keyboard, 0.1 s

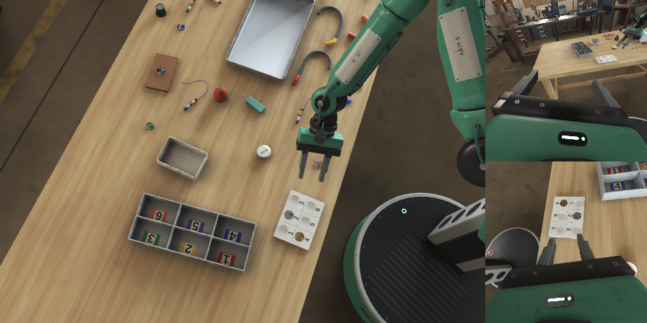R 240 1133 375, -11 71 -69, -99 -1 15, 44. L 515 972 -175, -90 21 39, 44 31 84, 110. Base. Camera 1945, 5 94 34, 100 -5 0

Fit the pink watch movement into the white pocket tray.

R> d9 f3 w16 e2
